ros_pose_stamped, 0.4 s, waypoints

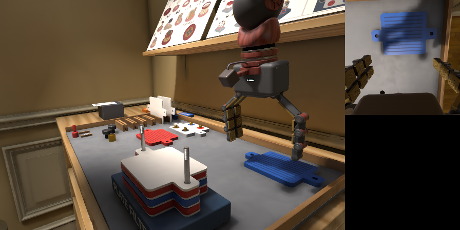R 683 0 75, 13 2 -99, 16 -99 0, 132. Camera 350 -313 252, 38 90 -23, 92 -39 -4
pose: {position: {x: 0.6834, y: -0.0005, z: 0.0753}, orientation: {x: -0.995, y: -0.078, z: -0.065, w: 0.006}}
gripper: {position: 0.1320}

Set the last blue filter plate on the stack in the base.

pose: {position: {x: 0.7050, y: -0.0024, z: 0.0705}, orientation: {x: -0.994, y: -0.078, z: -0.070, w: 0.006}}
